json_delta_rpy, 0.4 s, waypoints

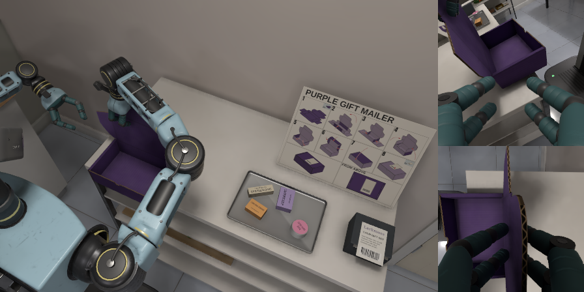R 489 74 212, 9 17 -98, 100 1 9, 4, tips 18 -10 131, 19 10 131, -19 9 131, -19 -10 131. L 448 261 139, -13 -85 -52, -88 33 -33, 36, tips 18 26 131, 19 -26 131, -19 -26 131, -19 26 131. Base. Camera -44 -490 1029, 56 24 -80, 44 -90 3

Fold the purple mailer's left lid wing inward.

{"right": {"position": {"x": 0.2, "y": 0.1, "z": -1.8}, "rotation": {"roll": 0.0, "pitch": 0.1, "yaw": 0.0}, "grip": 0.00, "thumb": {"thumb_x": 0.0, "thumb_y": 8.0, "thumb_z": -2.8}, "index": {"index_x": 0.0, "index_y": -10.7, "index_z": -4.7}, "middle": {"middle_x": 0.0, "middle_y": -11.3, "middle_z": -5.0}, "ring": {"ring_x": 0.0, "ring_y": 12.2, "ring_z": -5.1}}, "left": {"position": {"x": 42.5, "y": -13.6, "z": 9.4}, "rotation": {"roll": -9.1, "pitch": 12.8, "yaw": 12.7}, "thumb": {"thumb_x": 0.0, "thumb_y": 0.1, "thumb_z": 0.0}, "index": {"index_x": 0.0, "index_y": -0.4, "index_z": -0.1}, "middle": {"middle_x": 0.0, "middle_y": -0.5, "middle_z": -0.1}, "ring": {"ring_x": 0.0, "ring_y": 0.1, "ring_z": -0.1}}}
